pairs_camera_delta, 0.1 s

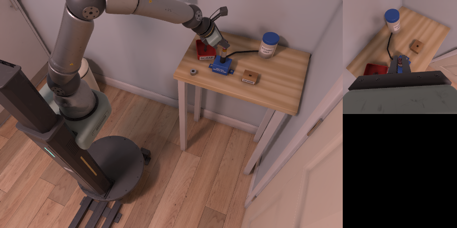R 217 -283 1044, 67 23 70, 27 81 -52, 10. Base. Camera 890, -5 -54 -84

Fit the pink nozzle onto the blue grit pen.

position x=+0 y=+4 z=+6 rotation rx=-0.1 ry=-0.3 rz=+0.2 grip=-10
